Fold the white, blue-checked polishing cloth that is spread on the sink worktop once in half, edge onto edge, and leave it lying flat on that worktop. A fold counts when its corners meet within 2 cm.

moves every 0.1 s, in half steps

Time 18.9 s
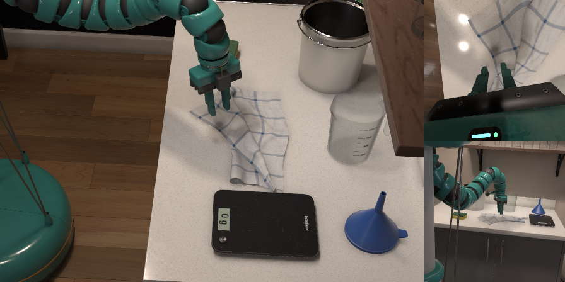C544 R511772565513599494587492549028e460723599

R451524568497476510500
R451526570495476507500
R456528561493480505500
R464524542495486505500e494528566
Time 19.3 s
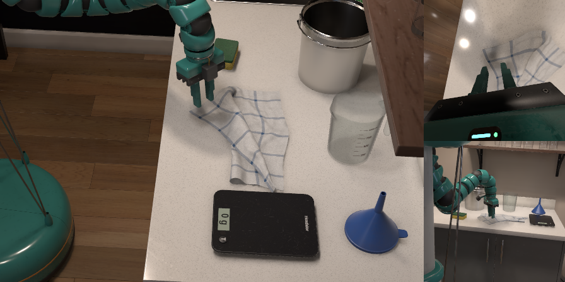C544 R502777578510599492577497563028e456726619

R474518529498492504500
R486508516498496504500
R493500507498498502500
hold
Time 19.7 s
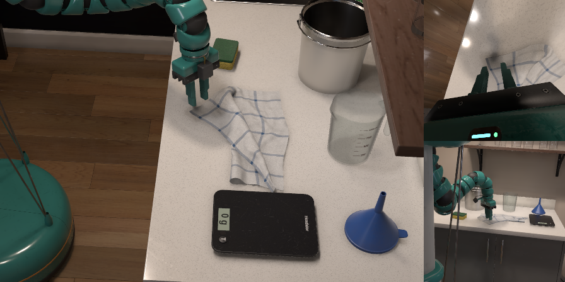C544 R499780582508599491575500567028e456729626

hold
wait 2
R498498500
R498498498
hold
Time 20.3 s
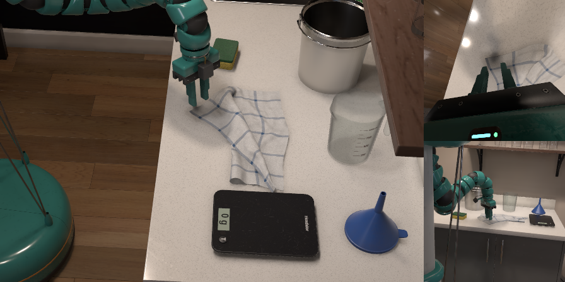C544 R499780582508599491575500566028e456729625

R498496500
hold
hold
R498506500
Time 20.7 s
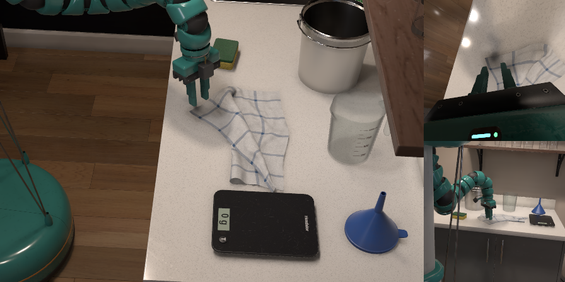C544 R499780582508599491575500566028e456729625

R498516500
R498528498500502500500
R498532498500504500500
R498528500
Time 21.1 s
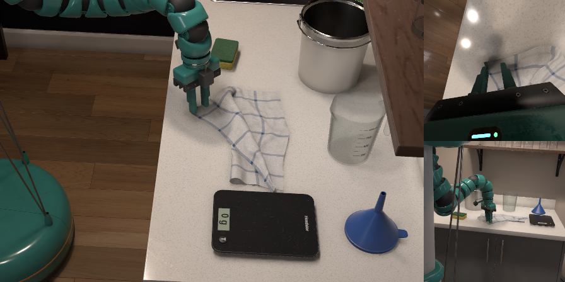C544 R500785582508599491576500565028e455732624

R496520499
R498510502
hold
R498502502
hold
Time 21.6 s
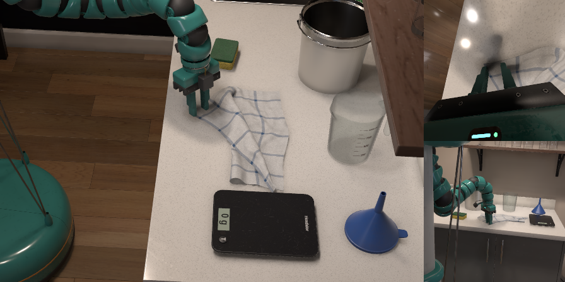C544 R500788582508599491576500565028e455734624

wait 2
R498504502500500500493
hold
R501504504500500500490
R503504506
R503504506500500500490
R501506506500498500493
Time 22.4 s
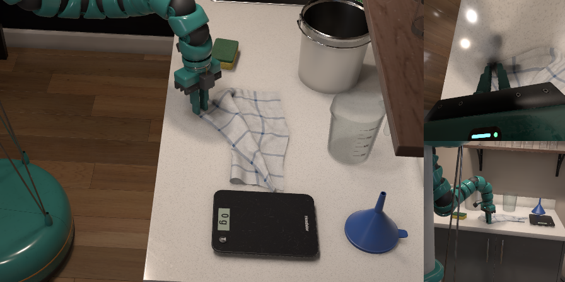C544 R501788582508599491576500565014e455734624

R501504506500498500494
R501504506
R501504506500500500495
R503504506
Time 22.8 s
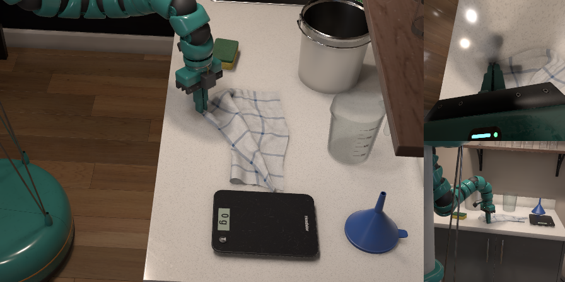C544 R501788583508599491576500565002e455734624

R503504508
hold
hold
hold
R500492500501502496500
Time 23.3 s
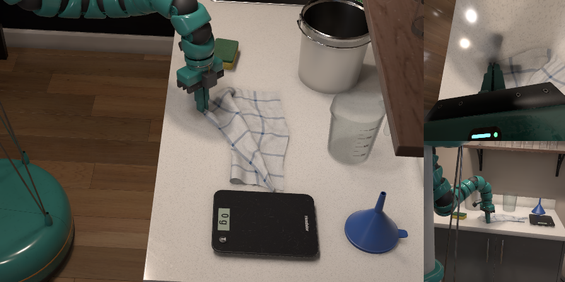C544 R502788584508599491576500565002e455733625

R502484500499504492500
R504470501500506486500
R506456499499508480500
R510444497497512473500
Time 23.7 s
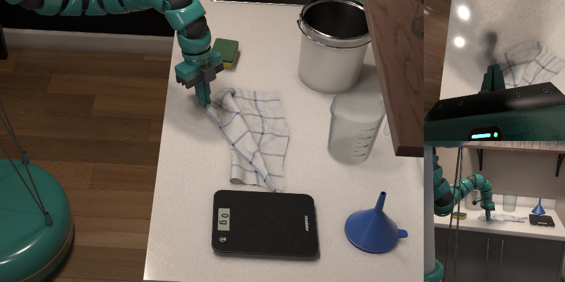C544 R504782583518598490578492562002e454732628

R516440500498512471500
R528436502501514476500
R542436505503516480500
R553440509504518484500
